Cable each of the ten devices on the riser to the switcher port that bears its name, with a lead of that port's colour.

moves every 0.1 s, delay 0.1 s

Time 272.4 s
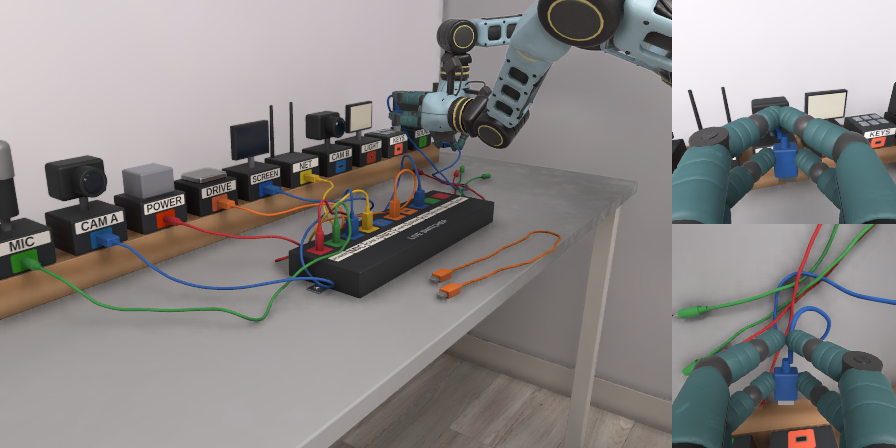C519 R554569583501600501429501430000t519494631i519509631m481516630r481487631e625508596 L524543535431500572572505569000t519502630i519493631m481487630r481516630e573496433

B514503551
B510502539
B507501527
B503500514
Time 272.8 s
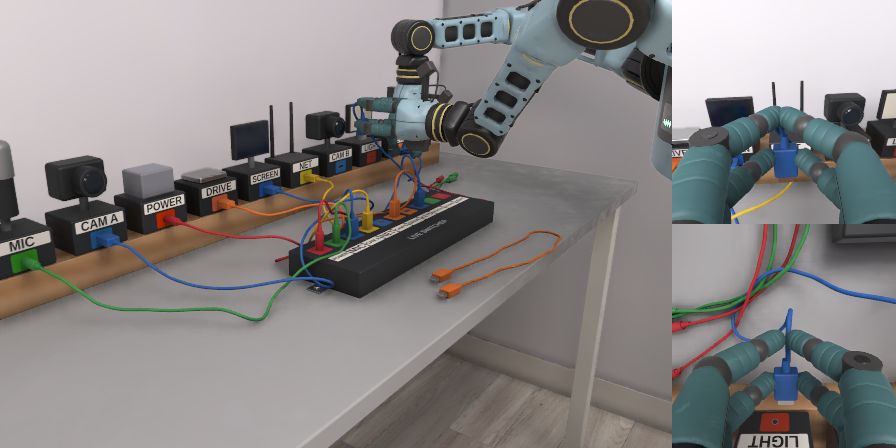C519 R534569567501600501439502421000t519494631i519509631m481516630r481487631e606508591 L511543516421500562562505579000t519502630i519493631m481487630r481516630e573496423

hold
hold
hold
hold
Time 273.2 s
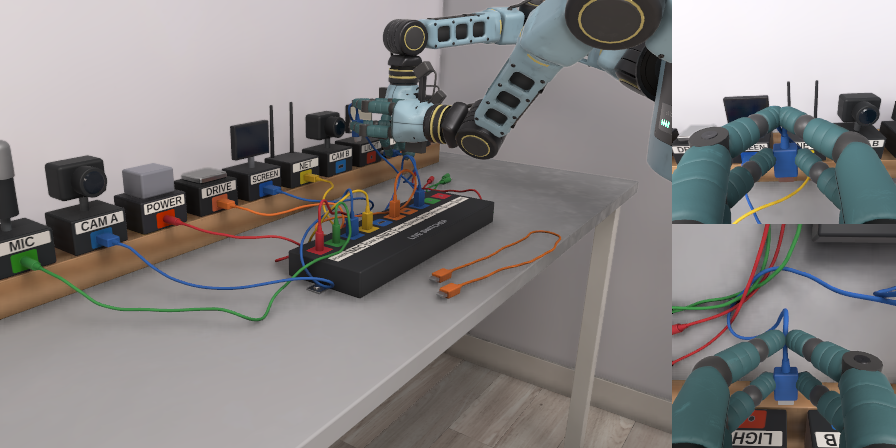C519 R533569566500600501440501420000t519494631i519509631m481516630r481487631e605508590 L511543514420500560560505580000t519502630i519493631m481487630r481516630e574496422

hold
L501499499
hold
hold
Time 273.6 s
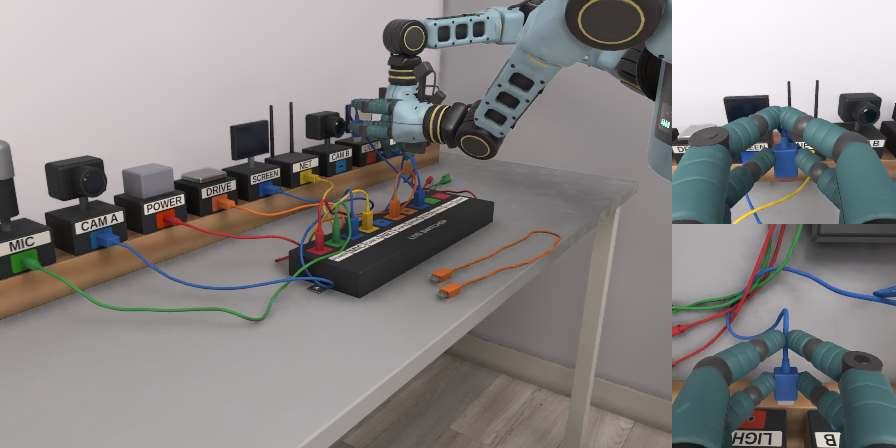C519 R533569565500600501440501420000t519493631i519509631m481516630r481487631e605508590 L510543514420500560560505580000t519502630i519493631m481487630r481516630e574497422

hold
hold
R493500493 L507504483e495507482
R484501486 L513510467501501501500e493512464
